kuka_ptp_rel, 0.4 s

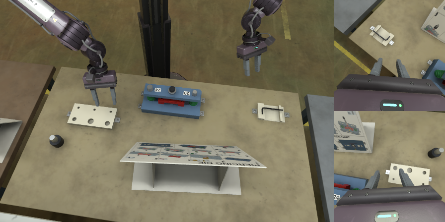R joints 79 84 -115 125 -36 -40 -55, 404 -331 156, 45 -9 -89, -20 -98 0, 55. L joints 88 70 -125 123 -35 -44 -47, 434 280 154, 50 8 -86, 15 -99 0, 40. Torso joints 915. Base. Camera 888 -227 902, -45 13 -89, 29 96 -1

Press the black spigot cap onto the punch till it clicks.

R: PTP_REL {A1 -2.04, A2 5.92, A3 2.05, A4 -9.68, A5 3.10, A6 7.76, A7 -2.92}
